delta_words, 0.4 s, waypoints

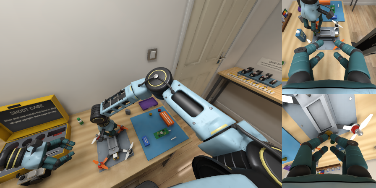R -193 570 288, -1 99 13, -100 -1 0, 3, tips 18 -9 130, 19 10 131, -19 10 131, -19 -10 131. L -317 469 144, 72 61 32, 41 1 -91, 26, tips 19 21 131, 19 -21 131, -19 -21 131, -19 21 131. Base. Camera 1461, 0 66 75, 100 0 0

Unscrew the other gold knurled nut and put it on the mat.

R left 13 down 6 near 7 tipaway 1 ccw 62 open 5t500492504i500497499m500500500r500500500 L away 1 tipaway 0t500500500i500500500m500500500r500501500 B500500500
